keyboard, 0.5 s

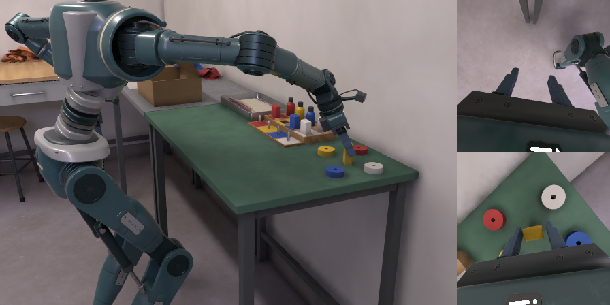R 336 479 1349, 43 90 -3, -9 1 -100, 48. L -498 603 1838, 9 100 2, 26 0 -97, 60. Base. Camera 1305, 0 34 94, 100 1 0

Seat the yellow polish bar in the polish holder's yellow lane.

R> x5
